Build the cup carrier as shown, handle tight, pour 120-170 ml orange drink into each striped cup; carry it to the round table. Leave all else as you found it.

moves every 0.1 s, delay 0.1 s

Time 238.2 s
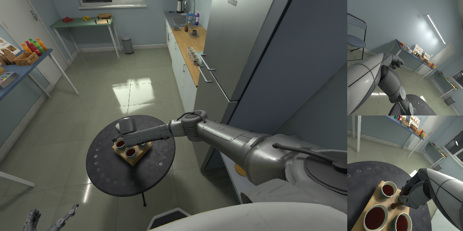C549 R422682362501600501430500571000t518543633i524553634m507555636r489568630e523605324 L385656265486525596599501514104t508520628i525378629m506377629r489377625e368597172 E483549

Rt494532484
Rt495532484i494476486m499492494r500496499
Rt495532485
Rt495532485m499493496
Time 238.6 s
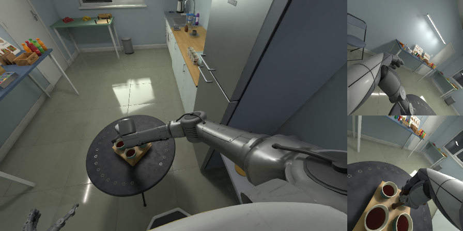C549 R421682361501600501430500571000t518543633i525553634m506554634r489568629e523605324 L385656265486525596599501514104t508520628i525378629m506377629r489377625e367597172 E483549

Rt495532485i494476487m499494497r500496499
Rt495532485
Rt495532484m500495497
Rt495532484i494476486
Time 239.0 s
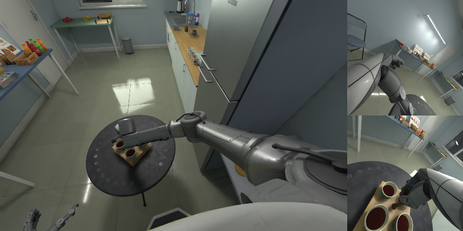C549 R421682361501600501430500571000t517543633i525553634m506552633r489569629e523605324 L385656265486525596599501514104t508520628i525378629m506377629r489377625e367597172 E483549

R502497499t495532484
R502498499t495532484m499494496
Rt495532484
R502499499t495532485m500495497
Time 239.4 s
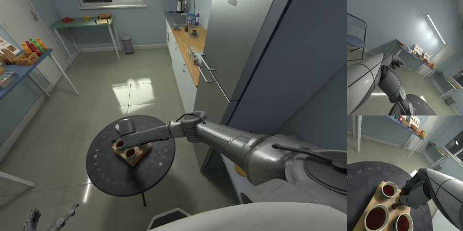C549 R421682361500600501430500571000t517543633i525553634m506551632r489568629e523605324 L385656265486525596599501514104t508520628i525378629m506377629r489377625e367597172 E483549

Rt495532484m501496498
R502498500t495532484
Rt495532484m499495497
Rt495532484
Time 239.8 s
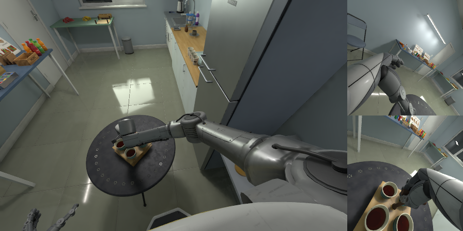C549 R421683362500600501430500571000t517543633i524553634m507551632r489568629e523605324 L385656265486525596599501514104t508520628i525378629m506377629r489377625e367597173 E483549

R501496499500500500500t495532484
Rt495532484m500496498
Rt495532484
Rt495532484
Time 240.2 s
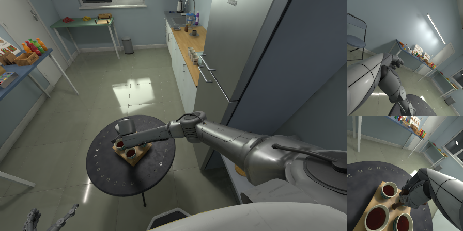C549 R421683361501600501430500571000t517543633i524553634m505551632r489568629e522605324 L385656265486525596599500514104t508520628i525378629m506377629r489377625e368597172 E483549

R502495499t495532484
Rt495532484
R501496499t495532484m500495497
Rt495532484
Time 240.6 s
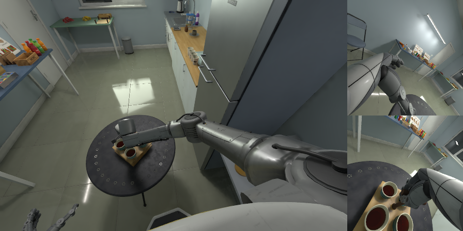C549 R421682361501600501430500571000t517543633i524553634m506551632r489568629e523605324 L385656265486525596599501514104t508520628i525378629m506377629r489377625e368597172 E483549

hold
R501499499t503515494i497488494m500498498r500498500
Rt500499500i500501500m499500500r500499500
Rt500498499i501502500m500501500r500501500
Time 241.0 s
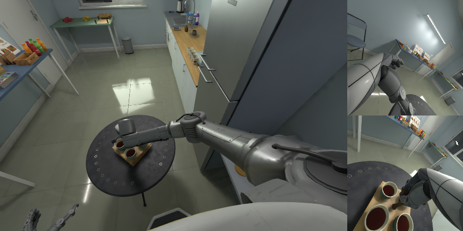C549 R421683361500600501430500571000t517543633i524553634m506550632r489568629e522605324 L385656265486525596599501514104t508520628i525378629m506377629r489377625e367597172 E483549

Rm500501500r500501500
Rt500499500i500501500m500502500r500502500
hold
Rt499495501i500505500m500507501r500505500
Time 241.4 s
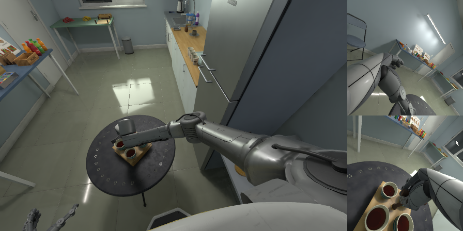C549 R421683361500600501430500571000t517540632i525555634m505552632r489570630e522605324 L385656265486525596599501514104t508520628i525378629m506377629r489377625e367597173 E483549

Rt498491501i501513501m501517502r500510501
Rt498488501i500516501m501517501r500513501
Rt498487500i500516501m501521501r500514501
Rt498487500i499513500m501516501r500513501
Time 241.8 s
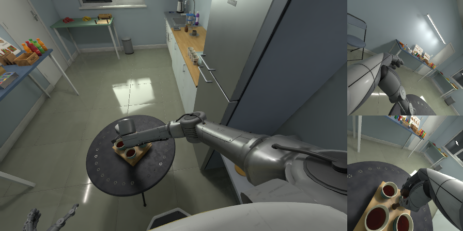C549 R421682362501600501430500571018t516532634i526567635m506566634r489579631e522605324 L385656265486525596599501514104t508520628i525378629m506377629r489377625e367597173 E483549

Rt498488500i500511500m500513501r500512500
Ri500508500m500507501r500508500
Rt499496500m500503501r500503500
Rt500500501
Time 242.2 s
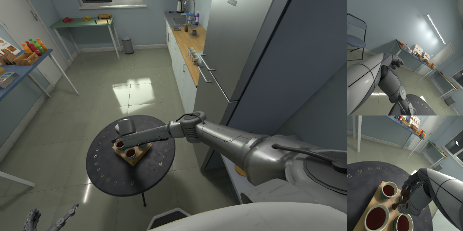C549 R421682362501600501430500571048t513518634i525581635m506583634r489594631e522605324 L385656265486525596599501514104t508520628i525378629m506377629r489377625e367597173 E483549

Rt500501500r500498500
Rr500497500
Rr500497500
Rr500497500
